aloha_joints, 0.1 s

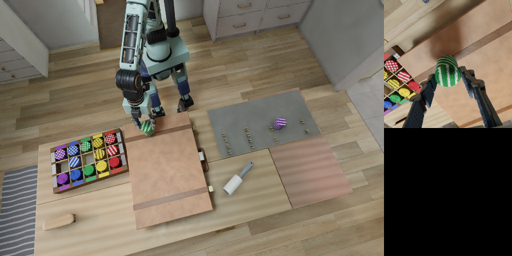R joints 5 17 -27 101 10 56 -8, 475 -235 280, 15 -7 -99, 48 88 1, 53. Torso joints 423. Base. Camera 888 -196 1116, -34 16 -93, 44 90 -1
[0.091, 0.290, -0.477, 1.754, 0.178, 0.969, -0.131, 0.38, 0.423, 0.000, 0.000, 0.000]

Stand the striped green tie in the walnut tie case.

[0.173, 0.352, -0.522, 1.682, 0.225, 0.992, -0.185, 0.35, 0.424, 0.000, 0.000, 0.000]
